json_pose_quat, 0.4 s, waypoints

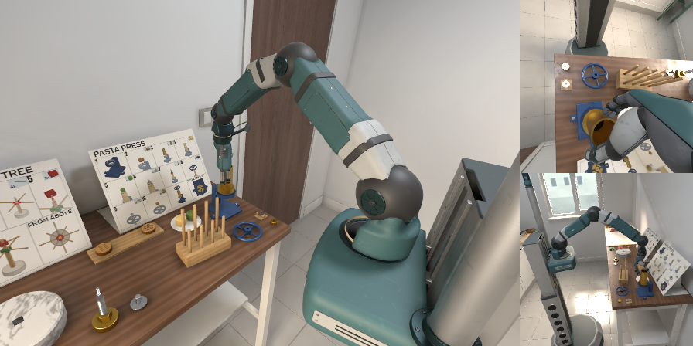R 603 -270 1046, 30 -53 -80, -39 70 -60, 66, tips 15 6 125, 24 86 125, 6 87 125. Base. Camera 78 519 1528, 39 -80 -45, -88 -47 8
{"arm": {"position": [0.603, -0.270, 1.046], "rotation": [0.081, -0.238, 0.918, -0.308], "gripper": 0.066, "thumb": [0.015, 0.006, 0.125], "index": [0.024, 0.086, 0.125], "middle": [0.006, 0.087, 0.125]}, "base": [0.000, 0.000, 0.000]}

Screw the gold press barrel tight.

{"arm": {"position": [0.605, -0.270, 1.046], "rotation": [0.020, -0.060, 0.946, -0.317], "gripper": 0.046, "thumb": [0.016, 0.012, 0.125], "index": [0.024, 0.081, 0.125], "middle": [0.006, 0.082, 0.125]}}
